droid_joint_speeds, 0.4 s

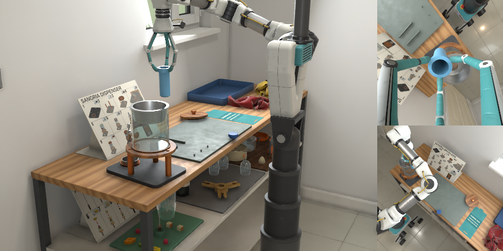R joints 107 19 -81 99 109 -102 -23, 517 28 428, 0 0 -100, -28 96 0, 49, tips 0 -31 198, 26 16 199, -28 16 199. Torso joints 454. Base. Camera -501 1692 846, 45 -83 -32, -88 -48 -1

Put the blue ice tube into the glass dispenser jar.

[0.02, -0.46, -0.02, -0.45, -0.05, 0.03, 0.01, 0.80, 0.000, 0.000, 0.000, 0.000, 0.000, 0.000, 0.003, 0.003, 0.000, -0.001, 0.000, 0.000, 0.000]
